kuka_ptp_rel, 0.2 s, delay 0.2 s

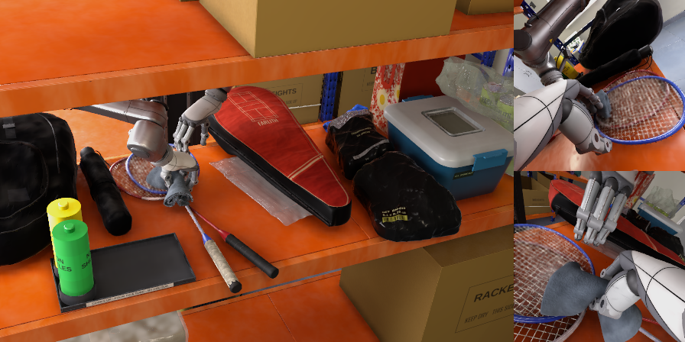R joints 68 68 -69 105 122 -64 -52, 564 -228 40, -14 -1 -99, -8 100 0, 12, tips 15 28 135, 27 55 136, 7 57 138, -11 55 131. L joints 88 34 -86 126 52 -49 54, 468 -151 104, 2 -6 -100, -33 94 -7, 62, tips 12 -12 134, 25 -90 136, 6 -90 135, -11 -91 132. Torso joints 686. Base. Camera 1938 -734 1064, -73 40 -55, 45 89 5

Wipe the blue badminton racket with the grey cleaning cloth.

R: PTP_REL {A1 -0.09, A2 -0.22, A3 -0.14, A4 -0.08, A5 -0.22, A6 0.16, A7 0.04}
R: GRIP(0.0)
L: PTP_REL {A1 -0.81, A2 -4.32, A3 -1.20, A4 -3.07, A5 -1.28, A6 -0.59, A7 0.60}
L: GRIP(61.9)
SET_torso({t1 2.4})
